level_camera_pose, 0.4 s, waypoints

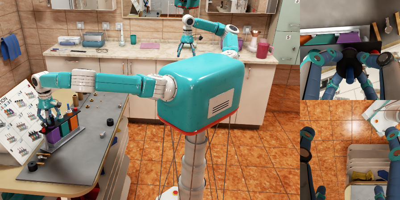R 242 549 1707, 0 100 0, -77 0 -64, 126, tips 0 -73 123, 72 0 123, 0 72 123, -72 0 123. L -493 699 1115, 0 100 -1, 24 -1 -97, 33, tips 0 23 123, 24 0 123, 0 -23 123, -22 0 123. Base. Camera 868, 0 47 88, 100 0 0
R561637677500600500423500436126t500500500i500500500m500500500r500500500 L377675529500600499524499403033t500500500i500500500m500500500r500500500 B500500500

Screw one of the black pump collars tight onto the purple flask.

L377675529500600499465499406018t500483492i476500487m502524488r522500489
